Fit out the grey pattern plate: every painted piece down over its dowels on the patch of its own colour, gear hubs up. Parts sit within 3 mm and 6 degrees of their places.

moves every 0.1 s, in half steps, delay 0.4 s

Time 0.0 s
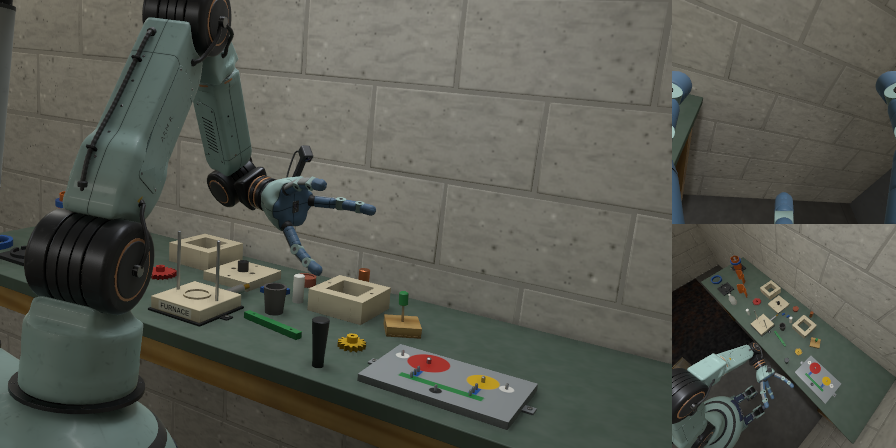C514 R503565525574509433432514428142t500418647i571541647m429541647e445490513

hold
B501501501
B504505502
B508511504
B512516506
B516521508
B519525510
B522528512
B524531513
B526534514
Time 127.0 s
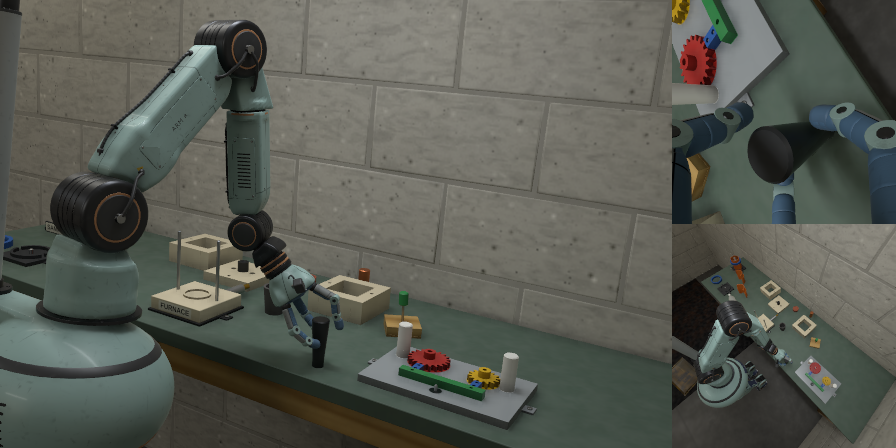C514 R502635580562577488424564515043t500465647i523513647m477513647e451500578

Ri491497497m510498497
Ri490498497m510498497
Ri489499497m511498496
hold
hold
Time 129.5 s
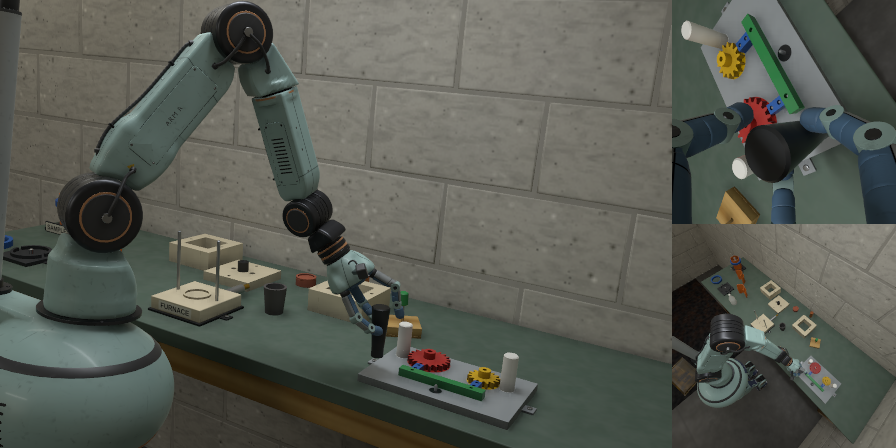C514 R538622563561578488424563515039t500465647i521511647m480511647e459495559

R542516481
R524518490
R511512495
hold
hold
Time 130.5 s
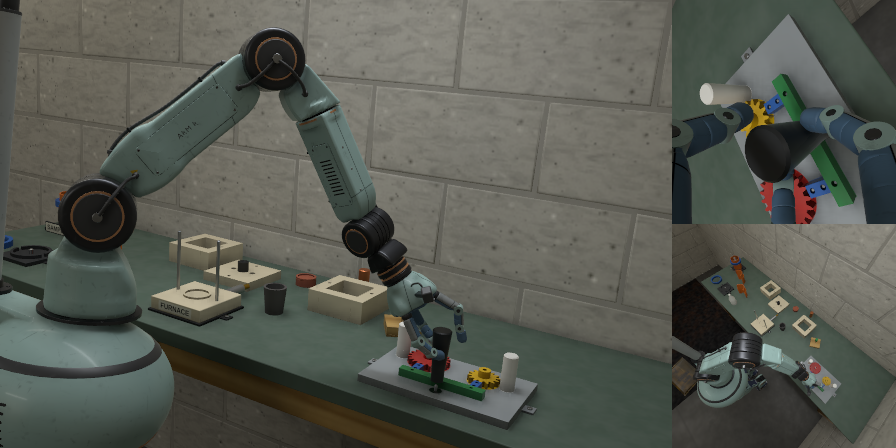C514 R558627553561578488423562516039t500465647i521511647m480511647e472504554

R501510502500500500500
R500510500
R500510500
R500510500
R500510500
R500512500
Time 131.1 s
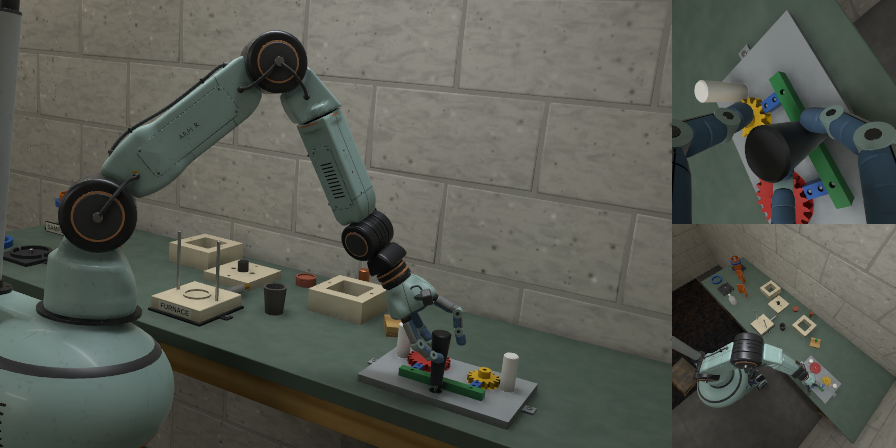C514 R558629554561578488423562515039t500465647i521511647m480511647e473505555

R500510500
R500506500
hold
hold
Ri499501500m500501500
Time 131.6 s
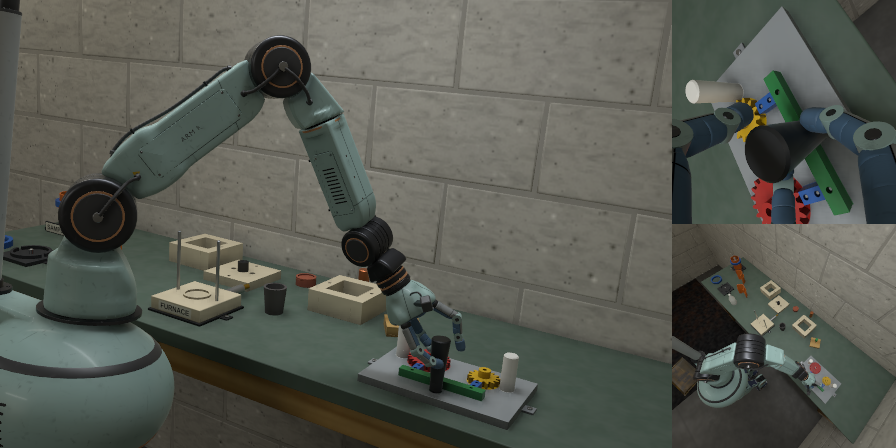C514 R558632554561578488423562515039t500465647i521511647m480511647e475507555

R502498499i499500500m500500501
R502496499t500498500i502501500m498501500
R502496499t500495500i503502500m497502500
R502496499t500490500i514509499m487509499
R500492500t500480500i523515499m477514499
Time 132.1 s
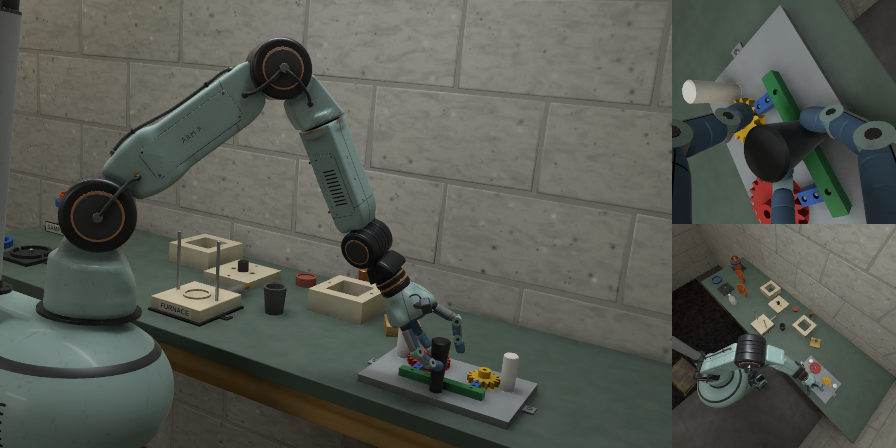C514 R558632554561578488423562515040t500465647i522510648m479511647e475507555

R490482502t500485500i519513499
R478470505498500501500t500494499
R464448508494500502500m495503500
R454428510494500502500t500502500i501501500
R452418509496500502500
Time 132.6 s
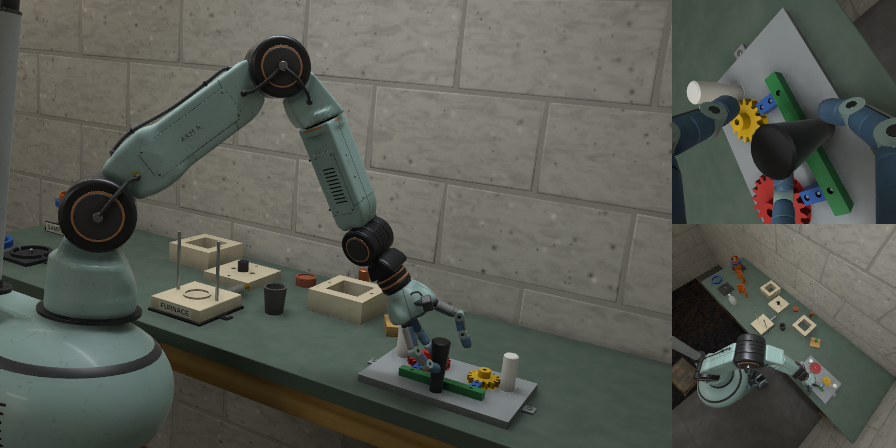C514 R557630554561578488423562515082t500447647i541523647m460523647e473505555

R454412508
R462408507
R469410504502500499500
R481424501504500500500
R492434501506500500500
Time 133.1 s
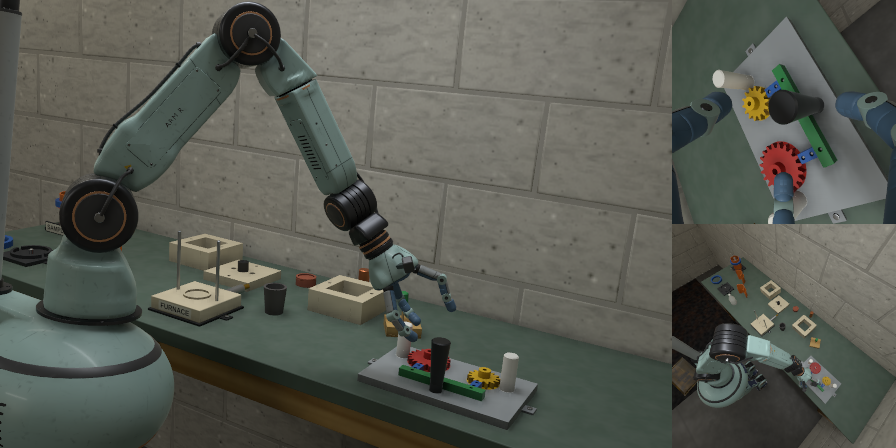C514 R546610556560578485423562513088t500448647i545526647m455526647e456491553

R498464501
R500488500
hold
R501500502
hold
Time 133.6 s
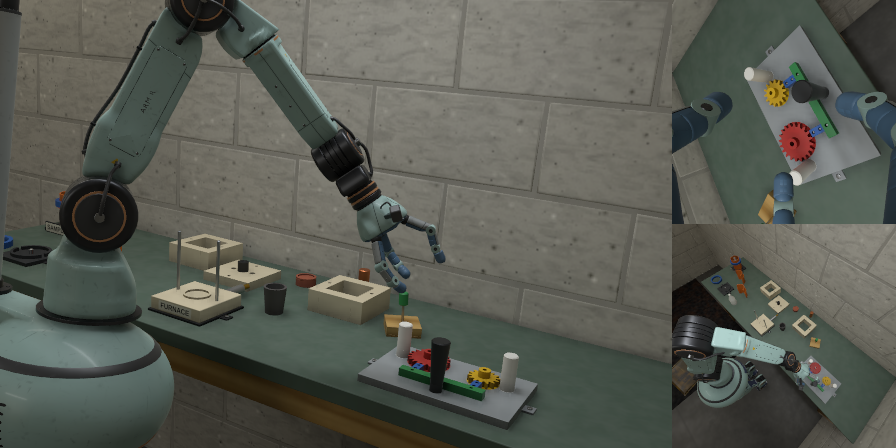C514 R542592557561579488423562515088t500448647i545526647m455526647e441482549

hold
hold
hold
hold
hold
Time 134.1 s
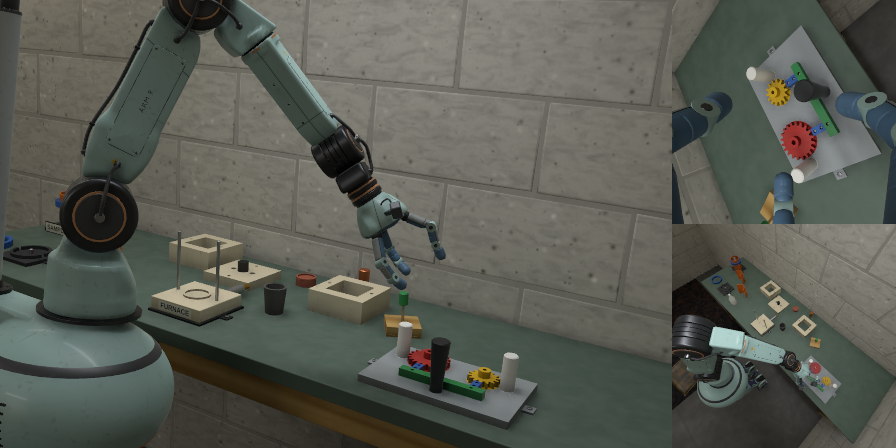C514 R542591557561579488423562515088t500448647i545526647m455526647e441482549

hold
hold
hold
hold
hold
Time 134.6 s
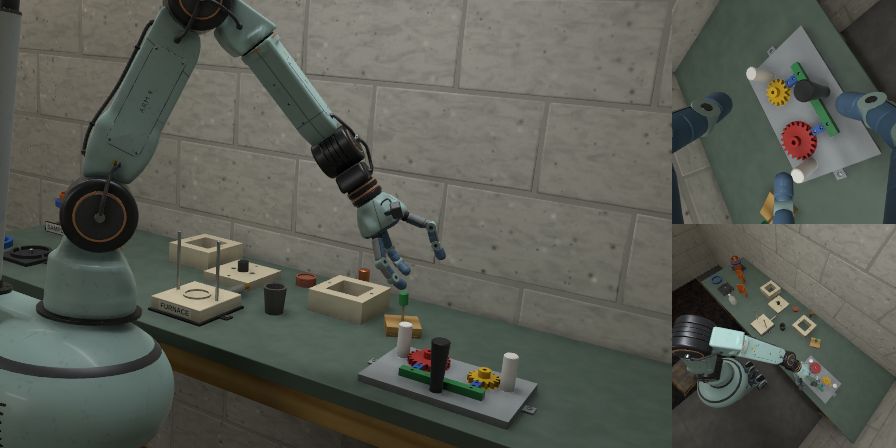C514 R542592557561579488423562515088t500448647i545526647m455526647e441482549

done
